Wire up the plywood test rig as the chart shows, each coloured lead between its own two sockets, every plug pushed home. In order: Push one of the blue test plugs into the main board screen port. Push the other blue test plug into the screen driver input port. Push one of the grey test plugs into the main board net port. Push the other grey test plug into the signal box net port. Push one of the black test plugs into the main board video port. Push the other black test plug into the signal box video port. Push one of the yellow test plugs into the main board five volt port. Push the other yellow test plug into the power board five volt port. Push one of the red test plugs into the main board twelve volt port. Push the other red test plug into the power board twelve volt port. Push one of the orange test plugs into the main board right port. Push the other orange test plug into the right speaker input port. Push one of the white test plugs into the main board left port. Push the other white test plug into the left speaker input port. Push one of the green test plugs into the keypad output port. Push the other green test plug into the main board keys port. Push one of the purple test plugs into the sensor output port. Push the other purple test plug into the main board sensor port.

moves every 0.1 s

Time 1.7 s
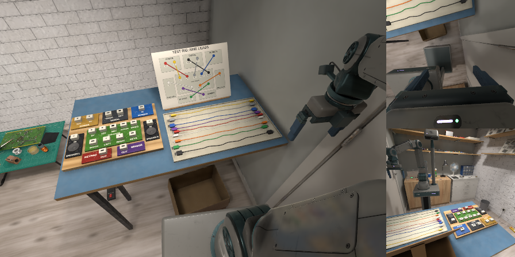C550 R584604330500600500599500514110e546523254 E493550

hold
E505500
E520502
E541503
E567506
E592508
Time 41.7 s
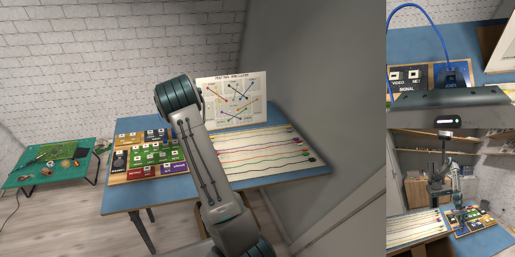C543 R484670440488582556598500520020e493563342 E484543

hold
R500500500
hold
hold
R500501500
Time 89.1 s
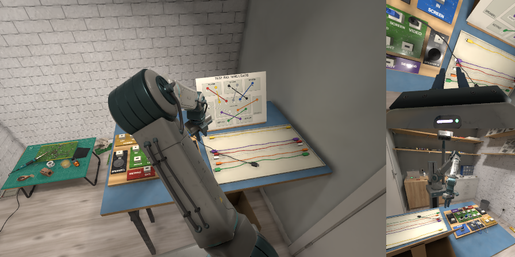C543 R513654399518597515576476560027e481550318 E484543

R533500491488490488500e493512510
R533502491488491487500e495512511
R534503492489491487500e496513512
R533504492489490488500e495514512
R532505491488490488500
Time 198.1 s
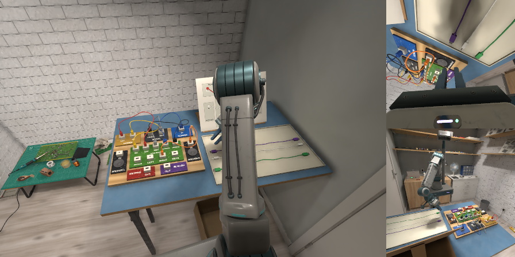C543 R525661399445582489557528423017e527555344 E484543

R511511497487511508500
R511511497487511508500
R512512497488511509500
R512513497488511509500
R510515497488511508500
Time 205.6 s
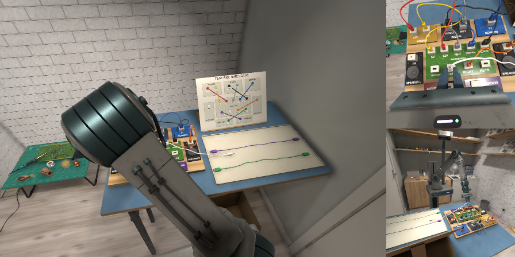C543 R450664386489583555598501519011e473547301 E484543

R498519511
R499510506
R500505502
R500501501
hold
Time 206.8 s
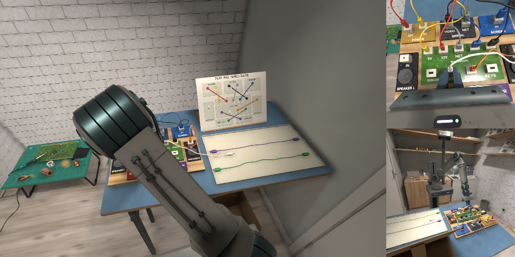C543 R449671389488583555598500520011e471551307 E484543

R500505500
R500505500
R500505500
R501505500
R500506500
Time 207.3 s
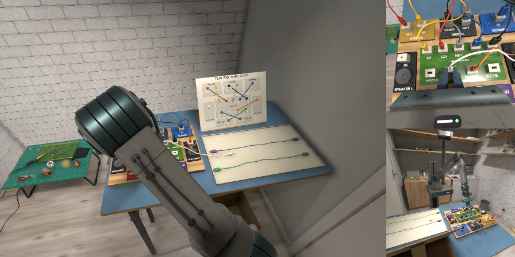C543 R449673389488583555598501520011e470552309 E484543

R500507500
R500508500
R500507499
R500509500
R500511500
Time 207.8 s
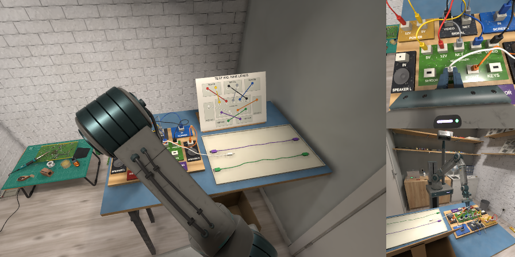C543 R449675390488582556598501520011e469554310 E484543

R500511500
R500500501500500500500
R500501500499500500500
hold
hold
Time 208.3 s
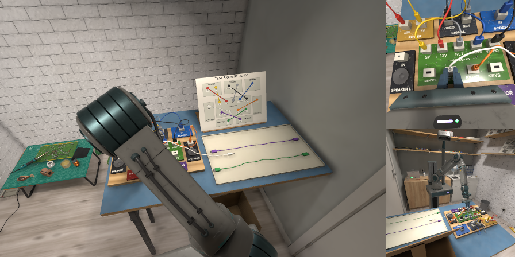C543 R449676389488582556598501520011e470554310 E484543

hold
hold
R500501500499500500510
hold
hold
hold
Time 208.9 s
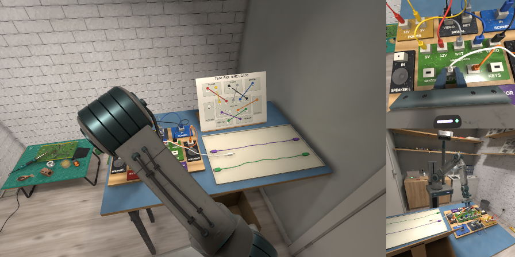C543 R449676389488583555598501520021e470554311 E484543

R500499499500499499500
R501493497
R501483495499499499496
R505470492497498497500
R510460490496495494500
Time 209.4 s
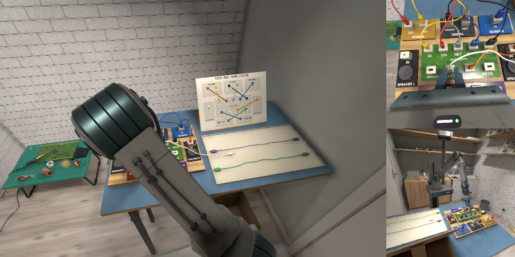C543 R450667387489585552597498523017e472549306 E484543

R517463492494492491500
R525475497492491489500
R531487503491490487500
R532493504491489487500
R532495504490489487500
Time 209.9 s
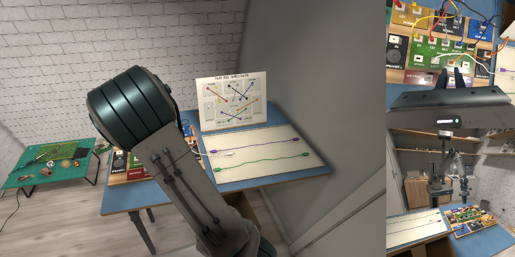C543 R464657386499592539589483542017e482541303 E484543

R532496504490489487500
R531496505491489487500
R531496505491489486500
R531497505491489486500
R531498505491489487500
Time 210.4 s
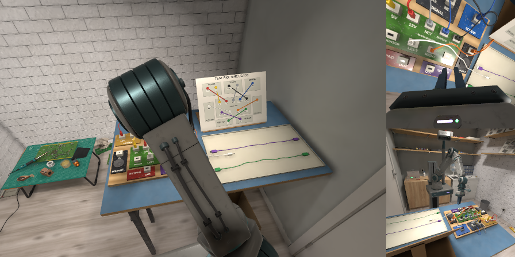C543 R479655389514596526574472561017e486541309 E484543

R532499505491489487500
R533499505491489487500
R532501505491489487500
R531502505491489487500
R531503505491489486500
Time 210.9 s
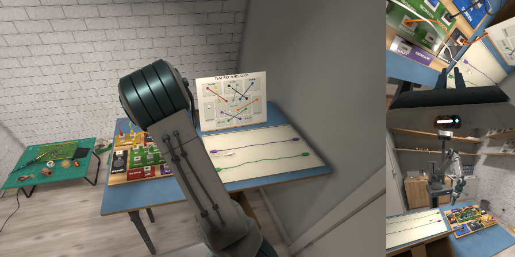C543 R497655392534593514550469581017e487544315 E484543

R531504505491489486500e492512512
R532505505491489487500e492512512
R531505505491489487500
R531507505491489487500
R530508506491489487500
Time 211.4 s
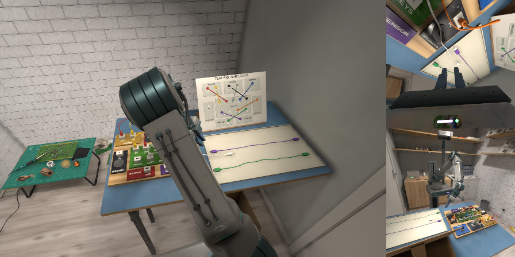C543 R514658395553584509525474593017e484551322 E484543

R530509506491489487500
R530509506492489487500
R530510506492489487500
R530510506491489487500
R529511506491489486500
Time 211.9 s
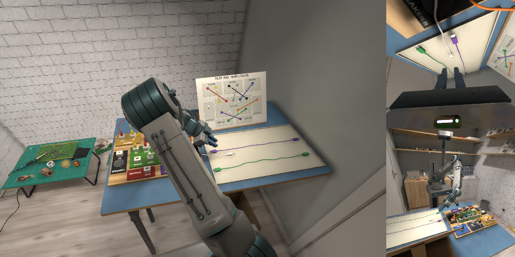C543 R530664398570571509501487599017e480560330 E484543

R529511506491489487500
R528515506492490488500
R527520506493491489500
R521525505495493492500
R514526503497496495500
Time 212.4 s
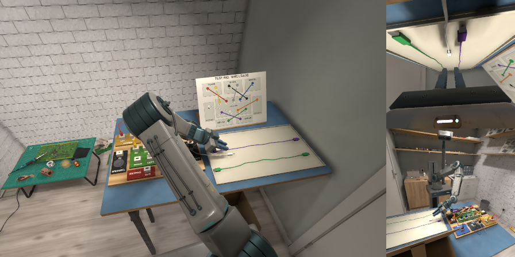C543 R542672401580558512485500599017e475573337 E484543

R509525501499498498500
R505522501
R503514501
R501507500
R500503500
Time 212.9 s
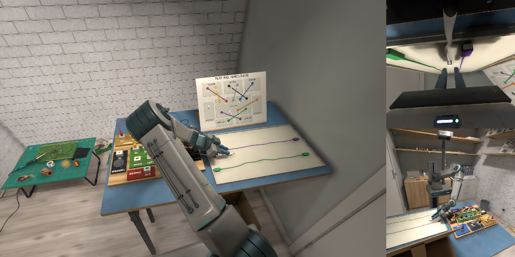C543 R545682401581557513483501599017e474582341 E484543

R500502500
hold
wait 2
R501500500
R503501500
R504502500501501500500
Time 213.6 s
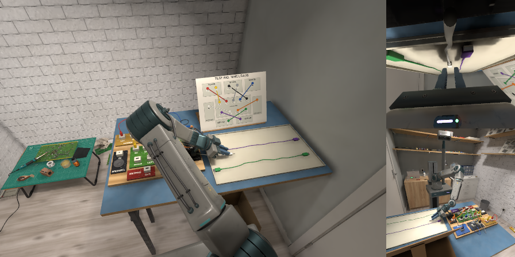C543 R545682402581557513483501599017e474582342 E484543

R505503500
R505503500
R505503500
R504503500
R504503501
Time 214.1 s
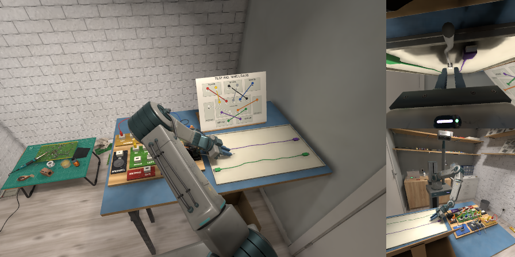C543 R548684402581557513484500599017e474584343 E484543

R504503501
R503503501
R501504500
R500505500
R500505500
